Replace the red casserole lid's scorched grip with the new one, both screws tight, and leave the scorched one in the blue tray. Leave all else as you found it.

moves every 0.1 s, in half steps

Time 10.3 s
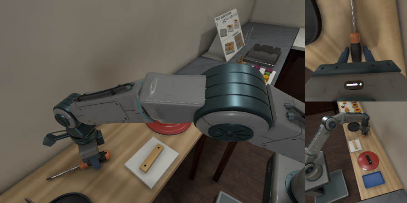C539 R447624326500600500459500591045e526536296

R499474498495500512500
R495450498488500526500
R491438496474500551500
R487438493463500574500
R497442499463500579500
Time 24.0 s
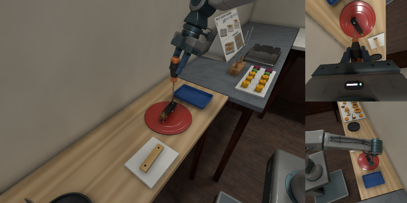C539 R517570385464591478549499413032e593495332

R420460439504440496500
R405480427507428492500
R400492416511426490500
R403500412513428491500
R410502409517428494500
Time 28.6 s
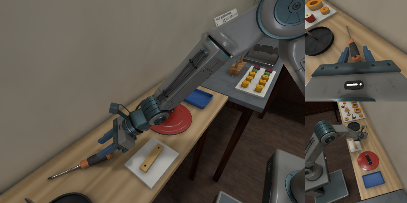C539 R452611330421560490488501599042e559511332

R511484517502558477500
R513486516498556483500
R510486515497556486500
R511486513498554487500
R513486512496556488500
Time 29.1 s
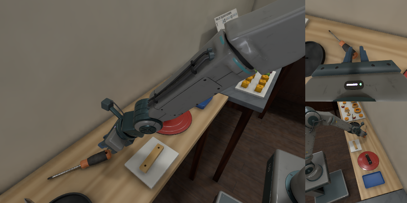C539 R455608333433571521532501595021e554504299

R513488513494560487500
R514486515494564487500e476528385
R517484516495566489500e476534402
R526486521493584490500
R536488522487604491500
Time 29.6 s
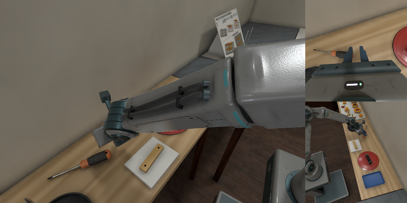C539 R461604339468580551585501552021e548511273

R541490520485616492500
R544492521484620495500
R545496518483620497500e436572519
R542498517483620502500e441566543
R540500513485618505500e448558557
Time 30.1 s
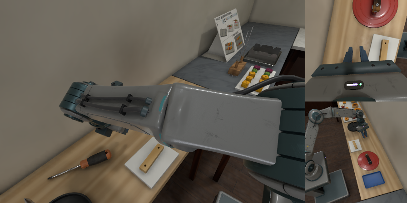C539 R472602343522588541587501451021e534528272

R538500513487618509500e459546565
R534500510489620510500e470536569
R532502511492620511500e479524566
R530504512495620512500e490512556
R526502512497620513500e498500546
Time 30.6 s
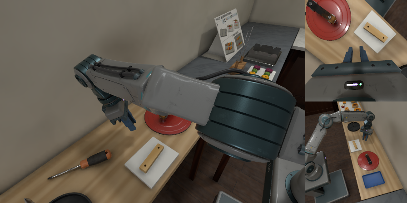C539 R480603346535594500497501400021e527535288

R524502513500618513500e504490531
R521502516504618512500e509484518
R521502516504618509500e511482508
R521500519506618508500e512480496
R521500521510618506500e512482483
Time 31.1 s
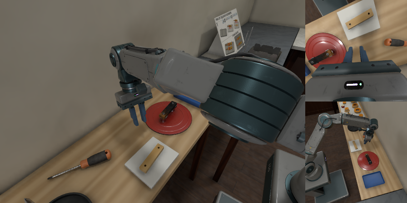C539 R486603350514596478416500445021e529531292

R521500523511618504500e508486476
R521502525510618502500e505492470
R522502527511618499500e502500468
R524502526509618496500e498508465
R525500528508618494500e492516466
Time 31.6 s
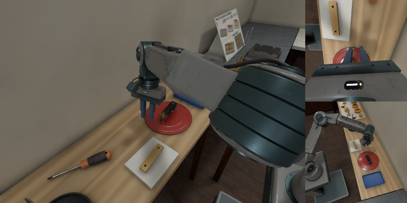C539 R492603357491599487418500557021e530530284

R528500529507618492500e488524468
R528502529504618491500e487532473
R529502526502618490500e484536481
R530502525501618488500e481540489
R530502525499620489500e480540496
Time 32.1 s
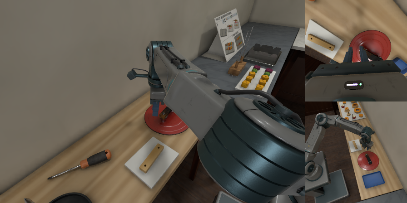C539 R500603364494600500511500599021e526538279

R530502525497618490500e479540508
R533506526496608491500e482534518
R535510525494592492500e485530523
R525508519496558496500
R511504508499524498500
